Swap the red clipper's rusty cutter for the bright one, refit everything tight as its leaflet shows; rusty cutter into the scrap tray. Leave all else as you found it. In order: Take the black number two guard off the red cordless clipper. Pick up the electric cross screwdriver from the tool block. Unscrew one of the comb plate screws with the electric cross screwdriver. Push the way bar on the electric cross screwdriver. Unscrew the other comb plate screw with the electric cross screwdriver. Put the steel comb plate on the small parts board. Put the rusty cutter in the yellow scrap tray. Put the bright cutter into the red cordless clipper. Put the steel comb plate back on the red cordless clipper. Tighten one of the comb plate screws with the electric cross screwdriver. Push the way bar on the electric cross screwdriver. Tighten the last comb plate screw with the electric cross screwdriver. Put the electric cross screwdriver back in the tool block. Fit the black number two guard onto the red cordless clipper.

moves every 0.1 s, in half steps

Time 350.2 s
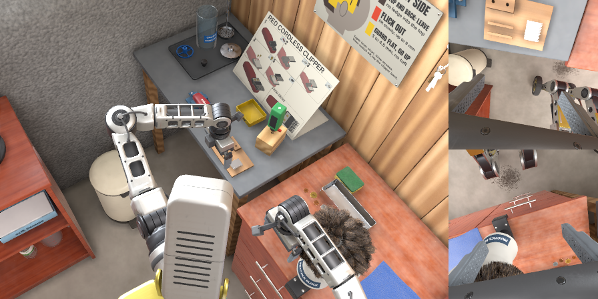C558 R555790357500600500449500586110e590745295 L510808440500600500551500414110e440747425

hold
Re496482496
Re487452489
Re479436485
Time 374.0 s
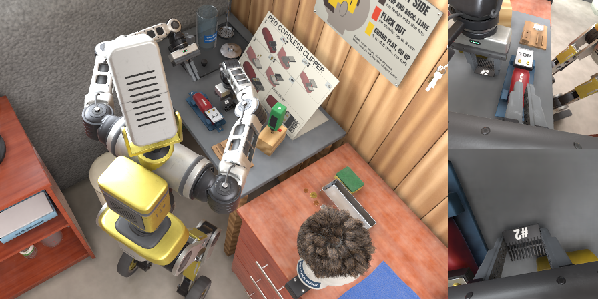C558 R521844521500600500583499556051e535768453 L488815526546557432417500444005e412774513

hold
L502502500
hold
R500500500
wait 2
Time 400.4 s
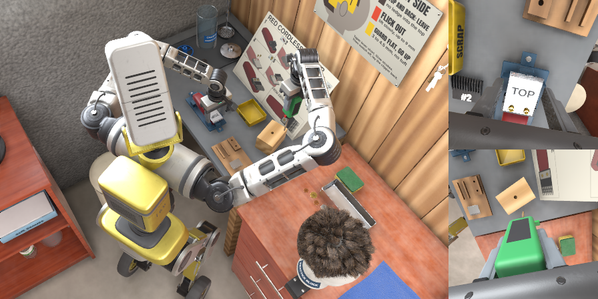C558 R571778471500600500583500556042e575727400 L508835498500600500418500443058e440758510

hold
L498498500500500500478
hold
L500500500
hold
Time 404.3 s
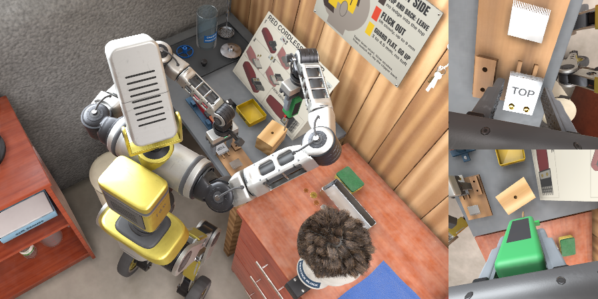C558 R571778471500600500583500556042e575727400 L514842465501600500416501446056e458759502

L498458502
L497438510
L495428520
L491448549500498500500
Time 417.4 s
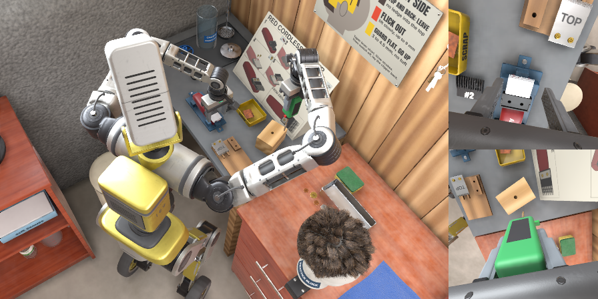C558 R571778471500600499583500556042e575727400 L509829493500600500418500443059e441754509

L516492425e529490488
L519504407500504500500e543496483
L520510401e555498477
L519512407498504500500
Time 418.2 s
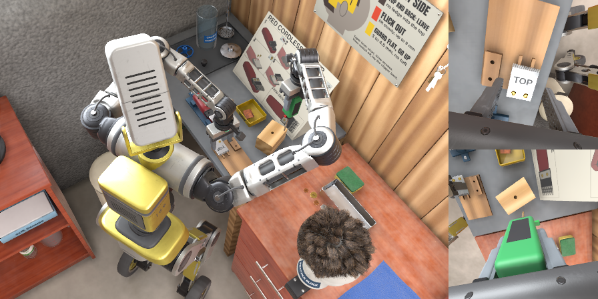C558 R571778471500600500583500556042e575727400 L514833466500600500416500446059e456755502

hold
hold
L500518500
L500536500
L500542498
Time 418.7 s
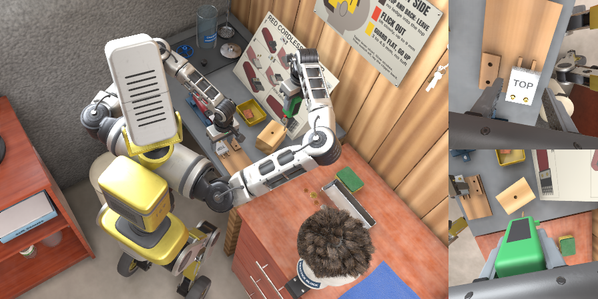C558 R571778471500600500583500556042e575727400 L514837465500600499416500446059e457757502

L500536500
L500520500
L500506500
hold
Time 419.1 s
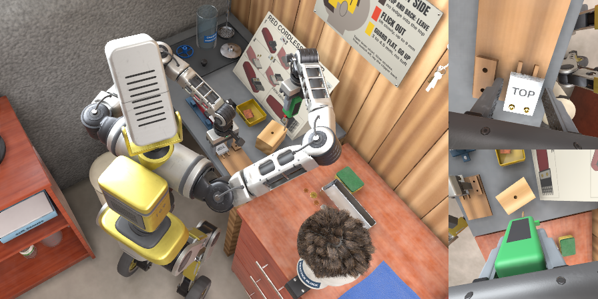C558 R571778471500600500583500556042e575727400 L514842465500600500416500446059e458760502

hold
L500500500500500500477
hold
hold
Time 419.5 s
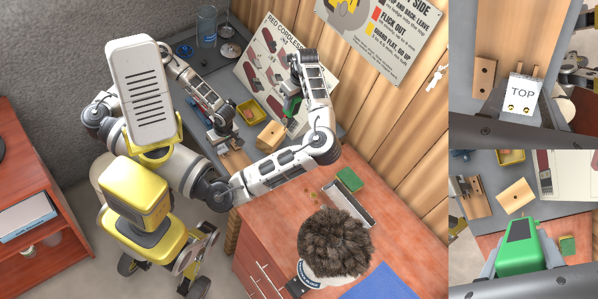C558 R571778471500600500583500556042e575727400 L514842465500600500416500446045e458760502

hold
L500496500
L500478500e496478500
L500458502
L498442508
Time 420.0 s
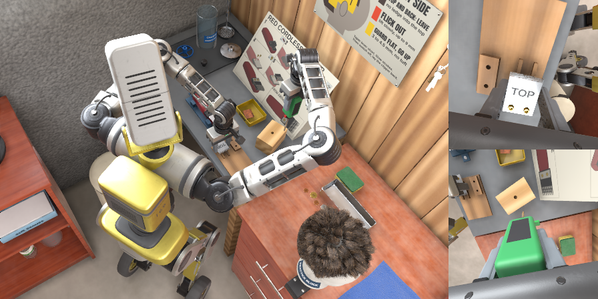C558 R571778471500600500583500556042e575727400 L514837466500600500416500446045e457757502

L495438520
L489456547
L484480575500498500500
L481494591500496500500
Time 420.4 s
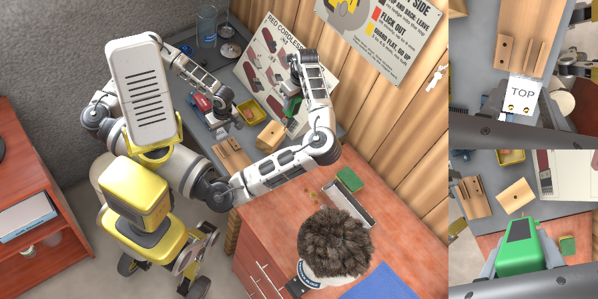C558 R571778471500600500583500556042e575727400 L512828476500600499416500445045e449753506

L479500593
L481504587500498500500e461502514
L484510575500496500500
L491520549
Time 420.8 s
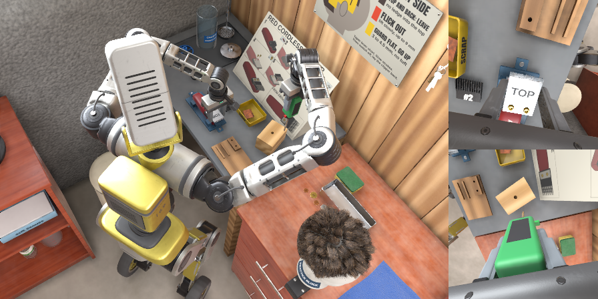C558 R571778471500600500583500556042e575727400 L508829495500600499418500443045e440754509

L495528522
L498518506
hold
hold
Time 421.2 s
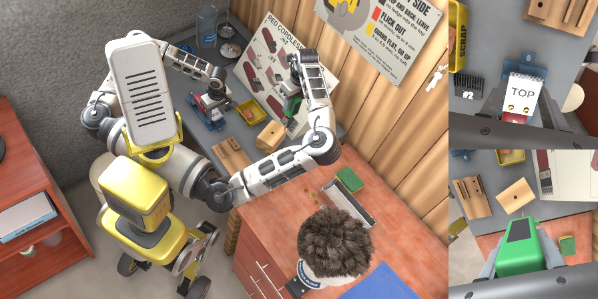C558 R571778471500600500583500556042e575727400 L508833498500600499418500443045e440756510

L500504498
L502506498
L502508498
L500506500
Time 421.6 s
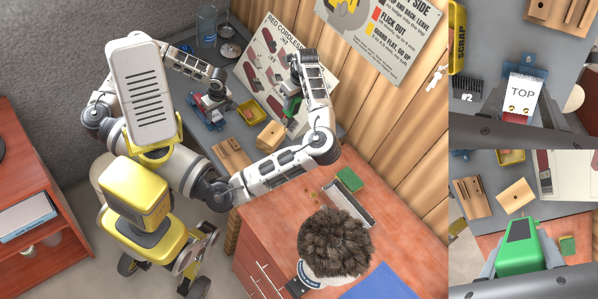C558 R571778471500600500583500556042e575727400 L508834497500600499418500443045e440757510

L500506500
L500504500
L500504500
hold
hold
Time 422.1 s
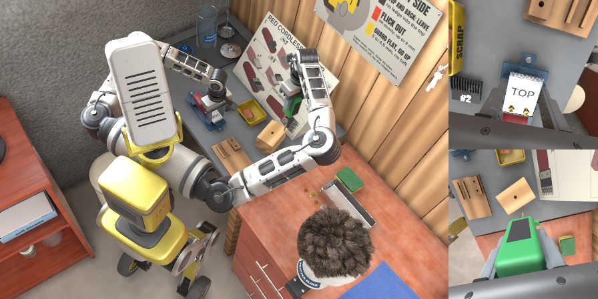C558 R571778471500600500583500556042e575727400 L508835498500600499418500443045e440758510

L498500500
hold
hold
hold
L500502500500502500513
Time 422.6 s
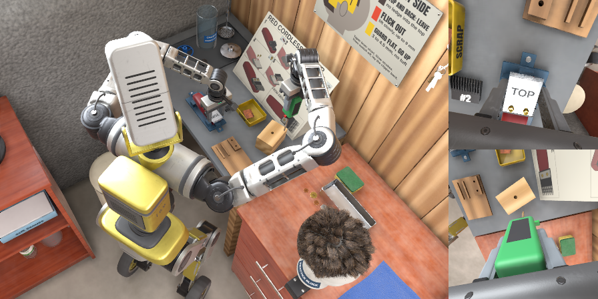C558 R571778471500600500583500556042e575727400 L508835498500600499418500443046e440758510

hold
L500500500
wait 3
R488500505 L500486500
R471502514 L500462500498500498500
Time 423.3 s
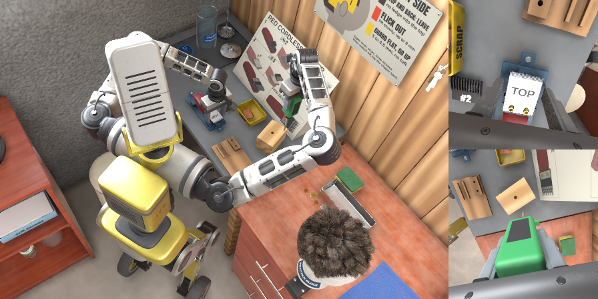C558 R570778472500600500583500556042e575727400 L508834498500600499418500443058e440757510

R447506527 L496448506490500493518
R426510538500498500500 L491448517477500485500
R412514545 L487454525465500476500e429508514
R410514545 L486458529458500470500e421524513
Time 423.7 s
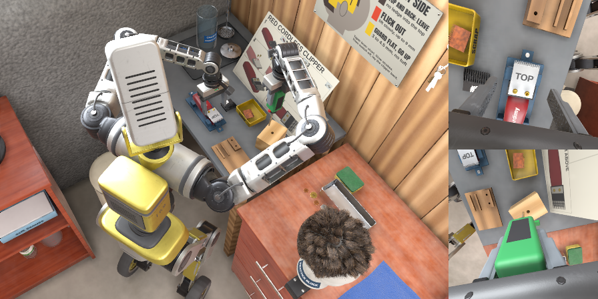C558 R555781479500600499583500556042e570725409 L506823501511598483417500444076e429756512

R412512545 L484460531454498469500
R412512545e455492559 L484460533452500467500
R412514545e449492559 L484460535454500467500
R412514545 L482458533454500469500
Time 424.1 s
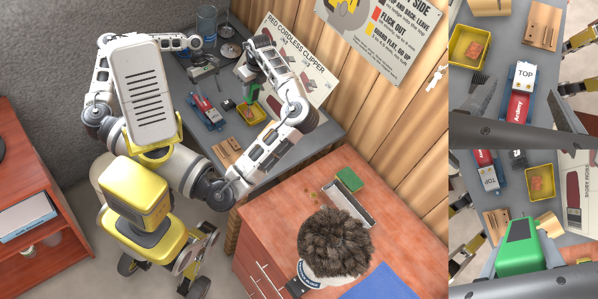C558 R535784490500600499583501556042e560724423 L503814508534580451418500443076e415766513

R412514545 L484460531458500470500
R412514545 L489468525467500476500
R412512545 L493480514479500485500
R416512543502498500500 L496492504492500494500
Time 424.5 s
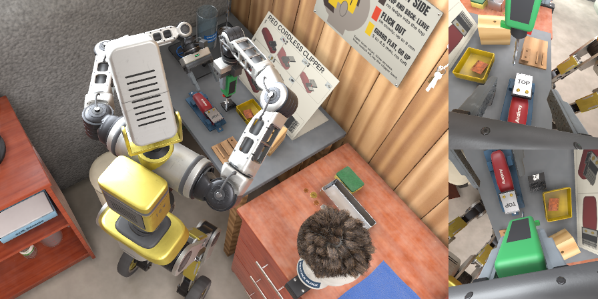C558 R516787500500600499583501556042e547727436 L500807514546558433418500443076e413772513

R434518534
R463524518
R486522507
L502500500
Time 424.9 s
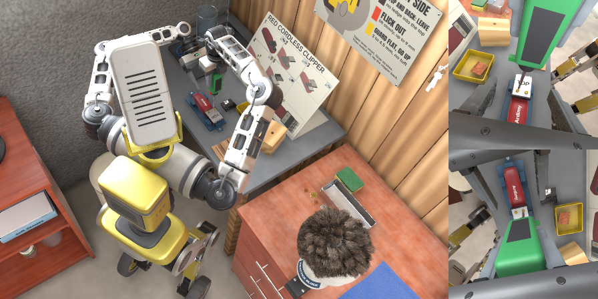C558 R506792505500600500582500557042e540730442 L500806514547557433418500443076e413773513

R500500500
hold
hold
L509500485
L518500471
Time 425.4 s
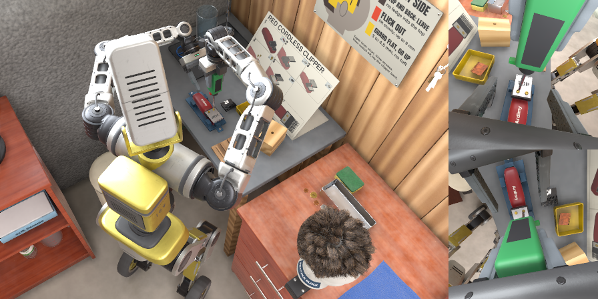C558 R506793505500600500582500557042e540730442 L501806513547557433418500443076e413773513

L528502458e502494500
Re494494498 L529502450
L514500459
L495498474
